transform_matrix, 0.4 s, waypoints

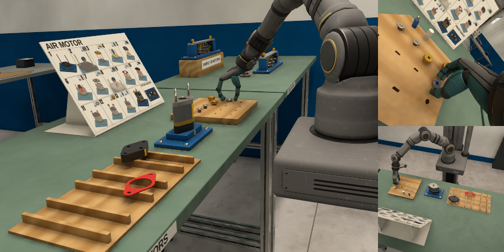R 447 -379 30, 0 0 -100, 100 1 0, 32, tips 13 17 105, 18 62 105, 4 62 105. Base. Camera 50 783 306, 41 -86 -29, -91 -42 -5
matrix: -0.007 1.000 0.000 0.447 1.000 0.007 0.001 -0.379 0.001 0.000 -1.000 0.030; gripper: 0.032; thumb: 0.013 0.017 0.105; index: 0.018 0.062 0.105; middle: 0.004 0.062 0.105
base: 0.000 0.000 0.000

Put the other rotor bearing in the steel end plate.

matrix: -0.004 1.000 -0.002 0.447 1.000 0.004 -0.005 -0.379 -0.005 -0.002 -1.000 0.028; gripper: 0.014; thumb: 0.013 0.029 0.105; index: 0.018 0.051 0.105; middle: 0.004 0.051 0.105
base: 0.000 0.000 -0.001
